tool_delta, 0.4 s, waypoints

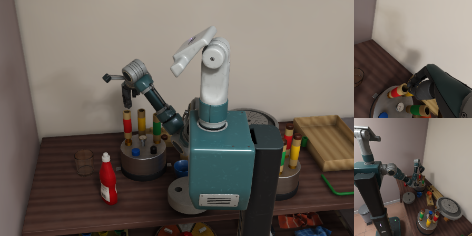R -191 886 1599, 0 100 0, -25 0 97, 0, tips 15 43 124, 23 51 126, 6 51 125, -10 40 60, -21 40 55. Base. Camera 2010, 0 51 86, 100 -1 0

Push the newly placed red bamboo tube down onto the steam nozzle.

R507500514500500501500t500504499i499497499m500498499r499502500l500501500 B500500500
